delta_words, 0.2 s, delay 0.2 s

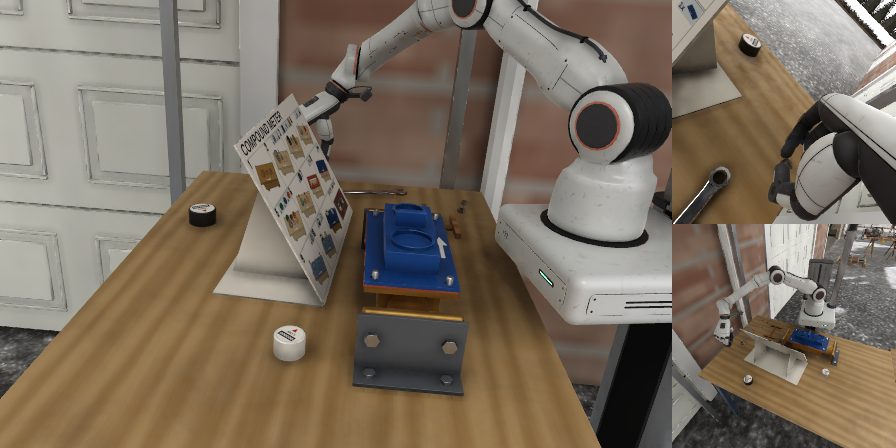R -52 468 1418, 1 100 0, -96 1 -29, 2, tips 25 49 155, 26 82 157, 9 64 89, -15 60 79, -31 60 72. Base. Camera 516, 2 40 92, 100 -6 0

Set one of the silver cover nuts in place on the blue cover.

R right 30 up 82 near 27 tipaway 0 close 2t501506498i501493497m500500500r500500500l501500500
